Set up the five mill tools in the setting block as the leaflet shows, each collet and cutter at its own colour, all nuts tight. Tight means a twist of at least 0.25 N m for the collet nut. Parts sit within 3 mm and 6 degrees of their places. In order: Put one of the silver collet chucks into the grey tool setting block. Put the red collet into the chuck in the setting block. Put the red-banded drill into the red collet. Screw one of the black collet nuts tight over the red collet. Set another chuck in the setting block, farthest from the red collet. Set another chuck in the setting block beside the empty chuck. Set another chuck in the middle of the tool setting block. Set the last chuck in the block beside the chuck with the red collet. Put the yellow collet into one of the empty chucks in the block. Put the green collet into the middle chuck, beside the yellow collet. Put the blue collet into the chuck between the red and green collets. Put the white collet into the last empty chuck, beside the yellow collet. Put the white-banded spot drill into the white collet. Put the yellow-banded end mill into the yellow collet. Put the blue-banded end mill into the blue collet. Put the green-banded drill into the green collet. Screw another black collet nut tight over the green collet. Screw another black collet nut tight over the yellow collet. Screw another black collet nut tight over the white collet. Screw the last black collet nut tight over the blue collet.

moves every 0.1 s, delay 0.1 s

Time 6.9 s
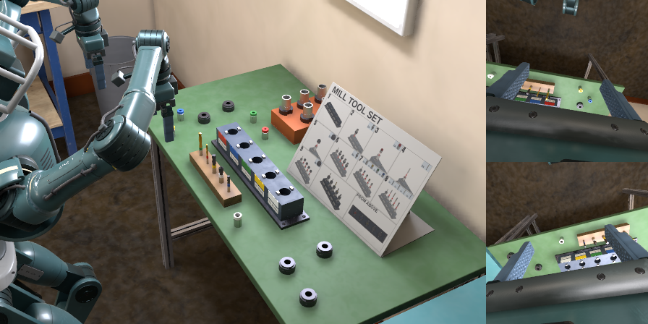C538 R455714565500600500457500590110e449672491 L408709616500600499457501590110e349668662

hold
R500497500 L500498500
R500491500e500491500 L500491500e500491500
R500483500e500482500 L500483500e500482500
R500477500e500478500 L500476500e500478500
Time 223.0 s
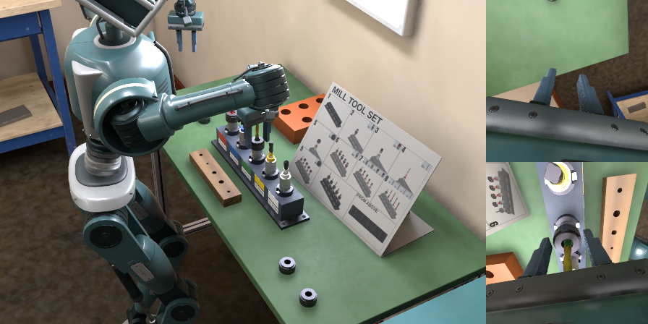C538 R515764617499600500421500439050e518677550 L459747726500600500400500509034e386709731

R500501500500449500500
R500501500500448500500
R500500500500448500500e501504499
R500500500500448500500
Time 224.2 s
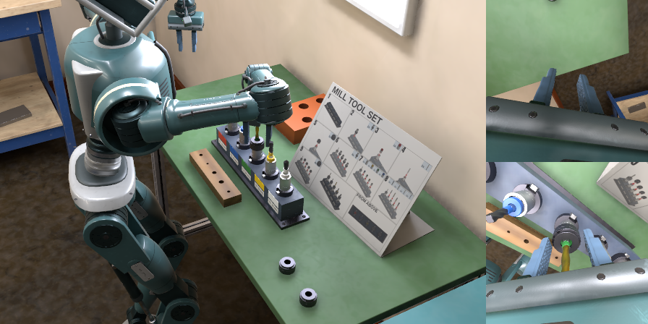C538 R515764617500600499599500486050e520685547 L459747726500600500400500509034e386709731

R500500500500448500500e500501500
R500500500500448501500
R500500500500448501500
R500500500500448500500
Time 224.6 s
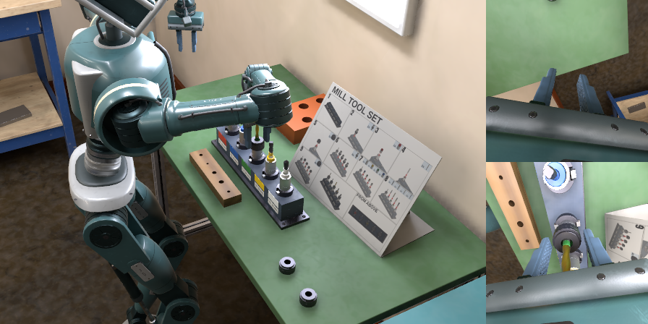C538 R515764617500600499579501561050e520687547 L459747726500600500400500509034e386709731

R499500500500448500500
R499500500500448501500
R500500500500447501500e500500500
R501500500500447500500
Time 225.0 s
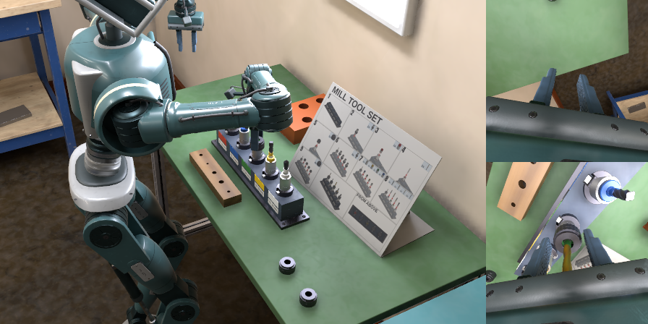C538 R514764617500600500513501599050e521689546 L459747726500600500400500509034e386709731

R500500500500448500500
R500500500500449501500
R500500500500457501500
R500501500500469500480
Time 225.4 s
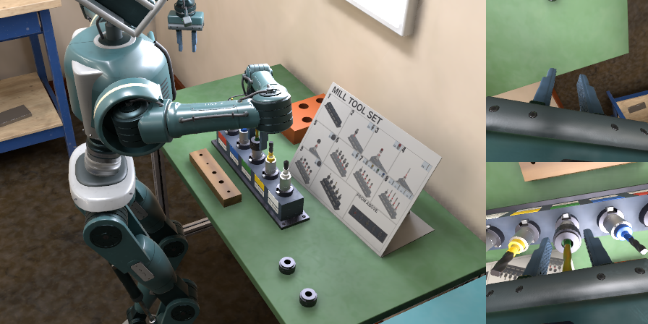C538 R515764617499600500441500580050e521690546 L459747726500600500400500509034e386709731

R500500500500495500500
R500500500500520500500
R500500500500538499500e499494502
R500500500500548499500
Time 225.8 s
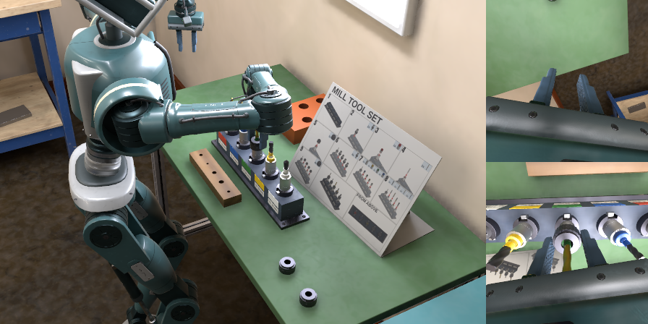C538 R515764618500600500444500583042e521691546 L459747726500600500400500509034e386709731

R500500500500552500500
R500500500500552500500
R501500499500552500500
R501500499500552500500
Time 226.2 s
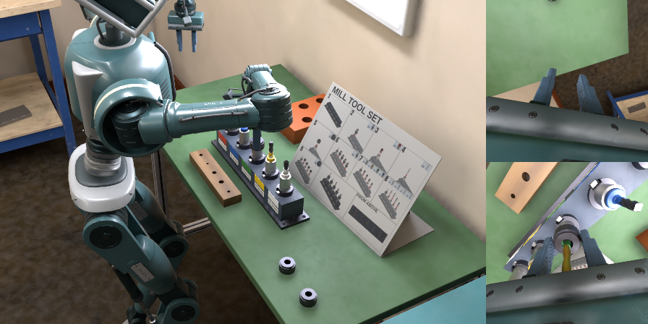C538 R514764618500600500517500598042e521689546 L459747726500600500400500509034e386710731

R501500499499552500500e499492503
R500500499499553499500
R500500499499553499500
R501500499499552500500
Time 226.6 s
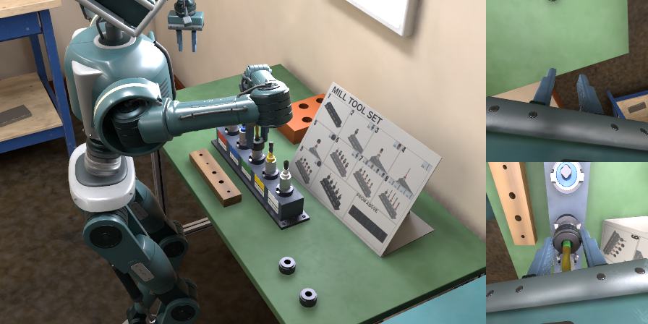C538 R514764618500600500582500557042e520687547 L459747726500600500400500509034e386709731

R501500499500552500500
R500500499500552500500
R500500499499552500500
R500500499499552500500e499493502
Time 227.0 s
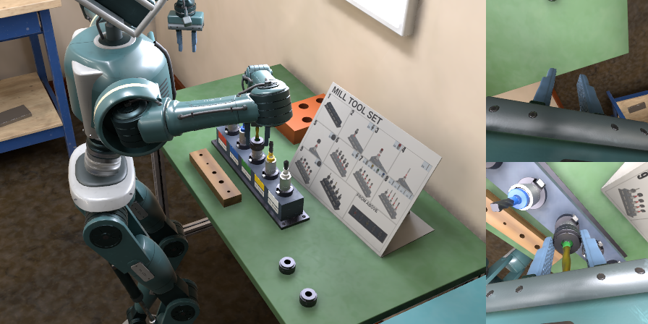C538 R515764618500600500598501482042e520686547 L459747726500600500400500509034e386709731

R500500499499553500500
R500500499499553500500
R500500499499552500500
R500500499499552499500e498491504
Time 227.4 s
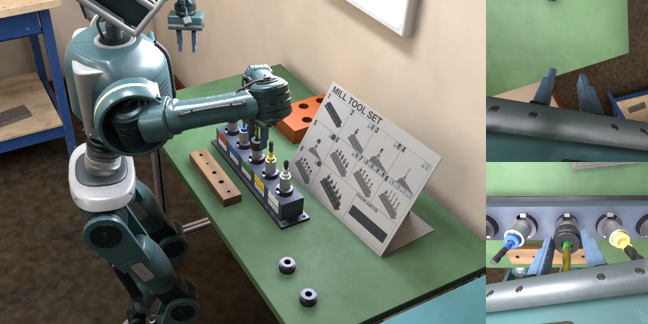C538 R515765618499600500556500417042e520684548 L459747726500600500400500509034e386709731

R500500499499552499500
R500500499499552500500
R500500499499553500500
R500500499499553500500
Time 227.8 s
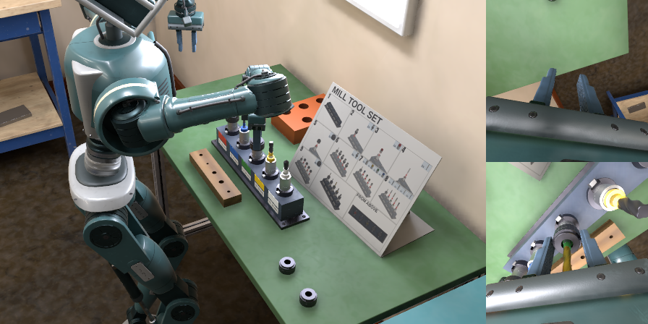C538 R515765618499600500481500402042e519681548 L459747726500600500400500509034e386709731

R500500499499552500500
R500500499499551500500e497490505
R500499500499543500500
R500499500499533500500
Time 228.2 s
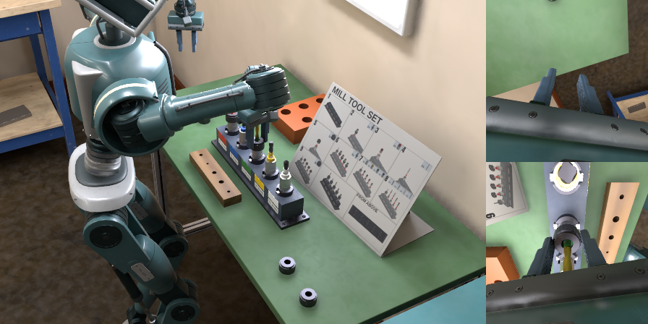C538 R515765618500600500419500442042e518678550 L459747726500600500400500509034e386709731

R500499500499519500500
hold
hold
R500499499500500500500
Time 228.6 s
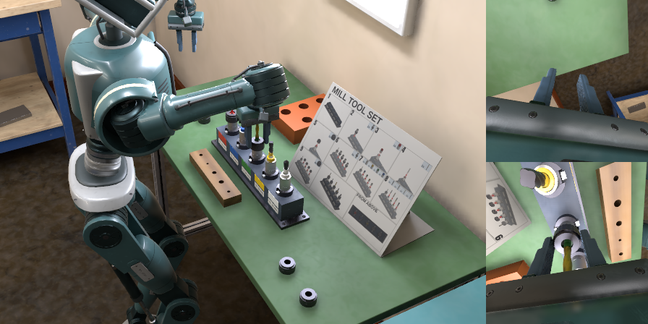C538 R514765618500600500407500463042e518677551 L459747726500600500400500509034e386709731

hold
R500499500500498500510
R500499500500487500509
R500499500500474500500
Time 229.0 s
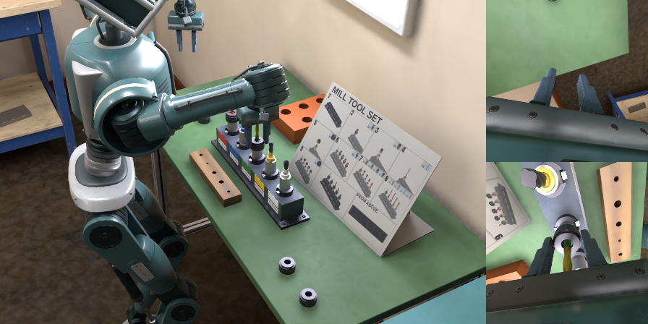C538 R515764618500600500409500459047e518677550 L459747726500600500400500509034e386709731

R500501500499461501500
R500501500500452500500
R500500500500448500500
R500500500500448500500
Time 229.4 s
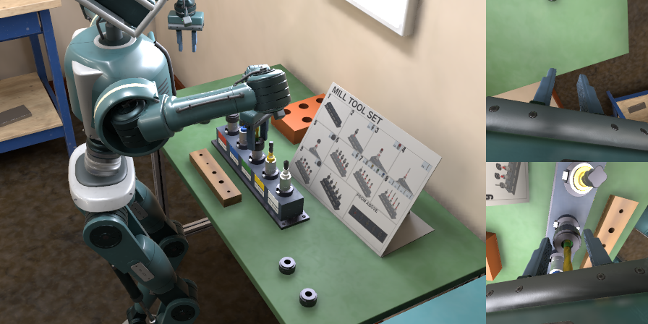C538 R515765617500600500449500414051e519679549 L459747726500600500400500509034e386709731

R500500500500448500500
R500500500500448501500e501503498
R500500500500447500500
R500500500500448500500
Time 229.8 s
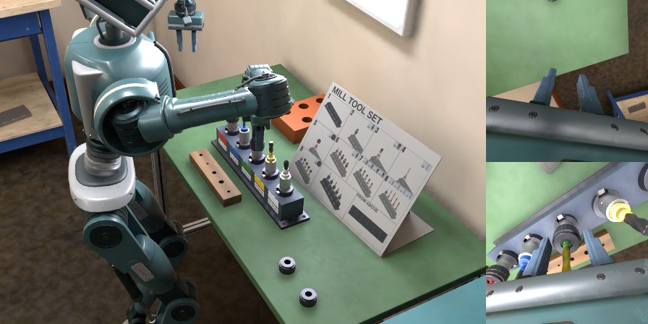C538 R515764617500600500526500403051e519682548 L459747726500600500400500509034e386709731

R499500500500448500500
R500500500500448500500
R500500500500448500500
R500500500500448501500
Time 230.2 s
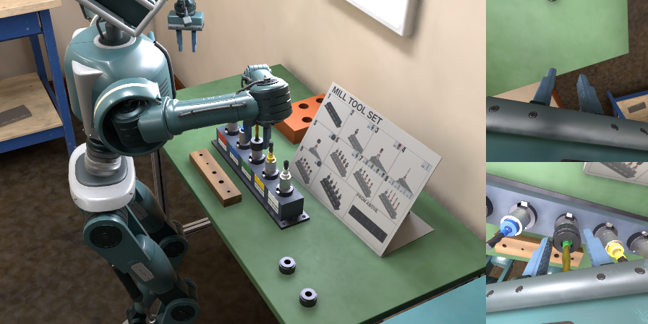C538 R515764617500600500587500450051e520684547 L459747726500600500400500509034e386709731

R500500500500448501500e500501500
R500500500500448500500
R500500500500448500500
R500500500500448501500
